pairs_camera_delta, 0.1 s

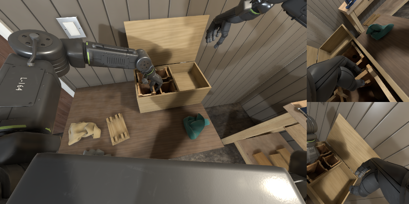R 230 -232 396, 0 53 85, -35 -79 50, 30, tips 13 18 104, 17 61 105, 4 61 105, -11 61 102, -23 63 92. L 3 -73 594, -25 55 80, -94 6 -33, 4, tips 13 -28 104, 21 -45 105, 5 -46 105, -8 -36 47, -18 -35 43. Base. Head 3 57. Camera 612, 0 -54 -84

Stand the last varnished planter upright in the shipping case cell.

R: position x=+0 y=+0 z=+0 rotation rx=-0.1 ry=+0.0 rz=+0.0 grip=-1 thumb thumb_x=+0 thumb_y=+0 thumb_z=+0 middle middle_x=+0 middle_y=+0 middle_z=+0 ring ring_x=+0 ring_y=+0 ring_z=+0 little little_x=-1 little_y=+0 little_z=+0 | L: position x=+0 y=+7 z=+10 rotation rx=+0.4 ry=+1.7 rz=-1.0 grip=-4 thumb thumb_x=+3 thumb_y=-20 thumb_z=-8 index index_x=-3 index_y=+9 index_z=-4 middle middle_x=-1 middle_y=+4 middle_z=-2 ring ring_x=+0 ring_y=+1 ring_z=+0 little little_x=+0 little_y=+0 little_z=+0 | base forward=+0 left=+0 turn_left=+0.0
